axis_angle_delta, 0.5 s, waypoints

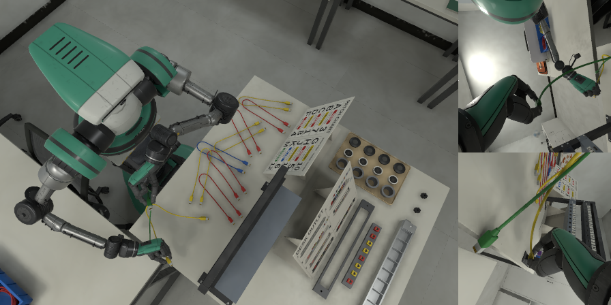R 456 -320 64, 79 -17 -59, 22 98 1, 2, tips 15 34 123, 16 58 125, 7 45 63, -11 42 56, -22 42 51. L 355 -185 392, 62 -53 -57, 65 76 1, 2, tips 17 -35 124, 17 -58 125, 7 -45 63, -10 -44 55, -22 -42 50. Base. Camera 675 -191 1310, -21 29 -93, 82 57 0

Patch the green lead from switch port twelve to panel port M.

right gripper: 0.0; thumb: 0.2 1.6 -0.6; index: 0.3 -1.6 -0.6; middle: 0.0 0.0 0.0; ring: 0.0 0.0 0.0; little: 0.0 0.0 0.0
left position: 0.0 8.8 12.4; gripper: 0.0; thumb: 0.2 -1.2 -0.4; index: 0.2 1.3 -0.5; middle: 0.0 0.0 0.0; ring: 0.0 0.0 0.0; little: 0.0 0.0 0.0
base: 0.0 0.0 0.0
